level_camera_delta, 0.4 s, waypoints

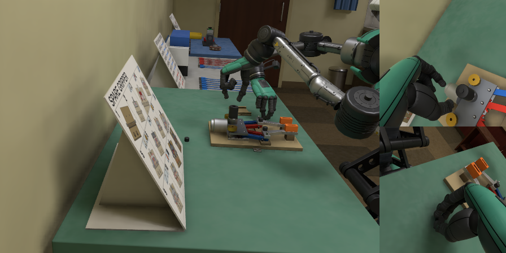R 303 430 1325, 0 100 1, 41 0 -91, 5, tips 16 36 124, 24 54 125, 6 59 125, -10 40 60, -21 40 54. L 152 312 1145, 0 100 1, 86 1 -51, 15, tips 15 -26 124, 15 -69 125, 7 -43 74, -10 -40 66, -21 -39 59. Base. Camera 446, 2 35 94, 100 -5 0

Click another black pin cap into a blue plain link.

R500478500500500500495t500511497i499495498m500493498r500502497l500502497 Lt500500500i500501500m500500500r500500500l500500500 B500500500
